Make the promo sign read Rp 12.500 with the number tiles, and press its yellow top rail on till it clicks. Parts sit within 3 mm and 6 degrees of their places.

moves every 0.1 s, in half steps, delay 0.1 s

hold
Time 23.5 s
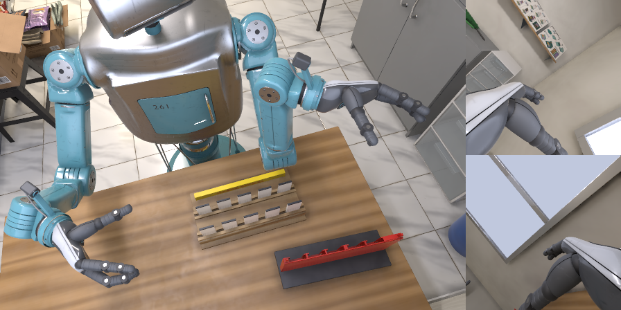C563 R441640284597506525525487404096t515488623i521606624m504606625e373698339 L558616323553494415416483449096t515512623i524395624m506394625e514687351

hold
Li501500500
Li502500500m501500500
Lm502500500
Li502500500
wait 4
R500494500 L499494502e479496498
R499480502e486478503 L501480503e446482498
R499464504e479458506 L499464504e427464502
R498452503e479444506 L498452503e425450505
R501444503e484438502 L499446502e430438504
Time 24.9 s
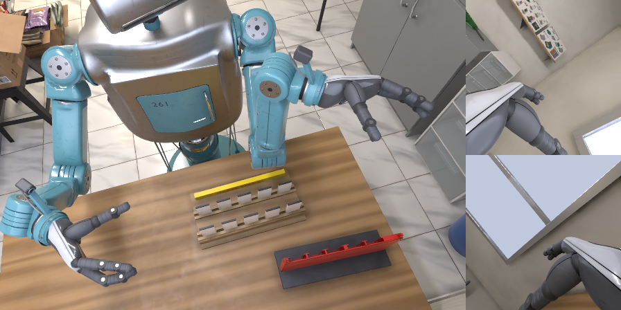C563 R441635284597506525525487404096t515488623i521606624m504606625e371693339 L558611324553494415416483449096t515512623i524395624m506394625e505683351

R500448500e489442502 L500450500e443440505
R501458498e494450506 L500458500498500499500e457450510
R500464500e494454508 L500462500e465456513
R500464500e494454508 L501462498e465452513
R499460497e494452506 L499460497e463446512
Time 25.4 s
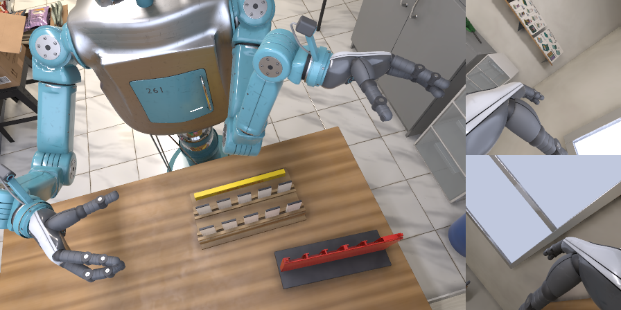C563 R441622284597506525525487404096t515488623i521606624m504606625e368678340 L558598324553494415416483449096t515512623i524395624m506394625e491668353

R499462497e494454506 L499464497e461448512
R501472498e493458510 L499472497502500501500e468456515
R501486498e495472511 L499486497e483474515
Re496488507 L501496498e494492508
hold
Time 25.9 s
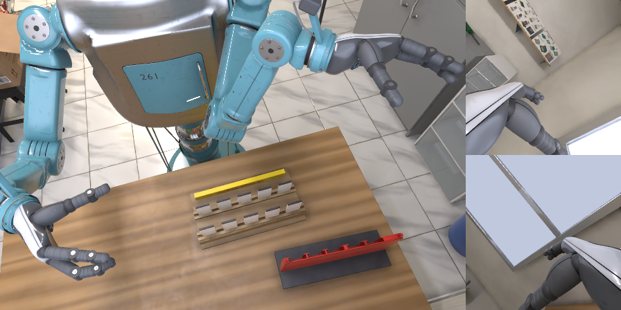C563 R441614284597506525525486404096t515488623i521606624m504606625e367667342 L558590324552494415416483449096t515512623i524395624m506394625e482656356

hold
R500498500
hold
B498502497
L500500500 B492507490
